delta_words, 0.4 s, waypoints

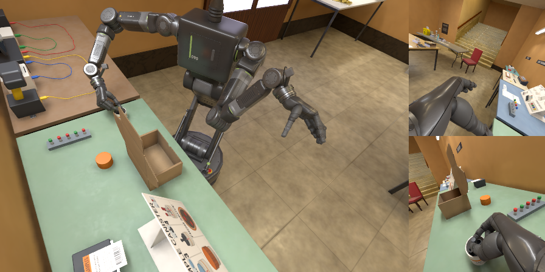R -334 782 804, 76 64 -12, -13 -4 -99, 1, tips 15 34 124, 16 56 126, 6 45 63, -10 43 56, -22 42 51. L 384 463 432, -10 51 -85, -98 12 19, 96, tips 15 12 123, 21 -106 124, 4 -106 125, -13 -107 122, -28 -104 102. Base. Camera 1648, 11 76 65, 99 -14 0

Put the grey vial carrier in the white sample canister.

R right 0 tipaway 0 open 1t500499500i500501500m500499501r500499500l501500500 L right 0 B500500500
